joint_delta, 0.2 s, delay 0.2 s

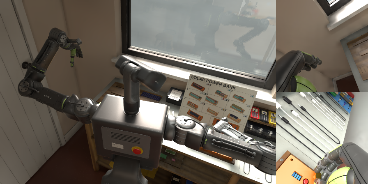R joints 83 104 -114 130 41 -91 134, 219 -530 48, 0 -3 -100, -14 -99 3, 3, tips 15 37 123, 24 59 126, 5 51 125, -10 43 56, -22 42 51. L joints 111 83 -68 102 89 -96 18, 401 445 395, 0 0 -100, -100 0 0, 96, tips 15 12 123, 21 -106 124, 4 -106 125, -13 -107 122, -28 -104 102. Torso joints 389. Base. Camera -556 -154 1006, 77 17 -62, 24 -97 3

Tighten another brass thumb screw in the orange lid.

R510472504478552458564497t509518493i496480491m500499500r500500500l501499501 B500500500
